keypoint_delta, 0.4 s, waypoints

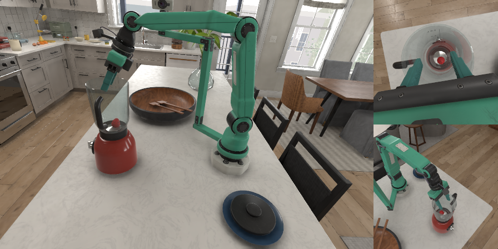R -251 232 635, -44 90 -4, -10 0 100, 60. Camera 585, 4 50 86, 100 -9 0

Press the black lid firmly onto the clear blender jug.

R575458474518504493502504491
